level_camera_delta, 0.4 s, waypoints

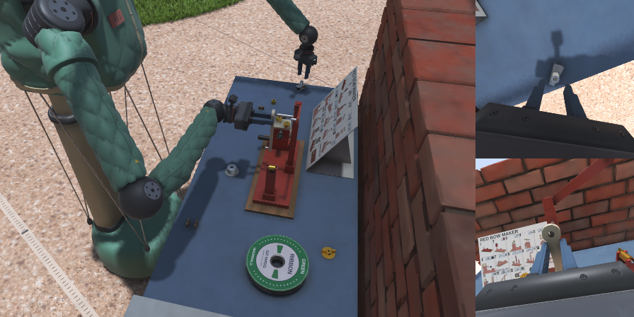R 117 856 1077, 98 0 -22, -22 1 -98, 21. L 330 1044 1675, 0 100 0, -64 0 76, 36. Base. Camera 1131, 0 70 72, 100 0 0

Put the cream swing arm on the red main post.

R509500497499501500479 L500500500
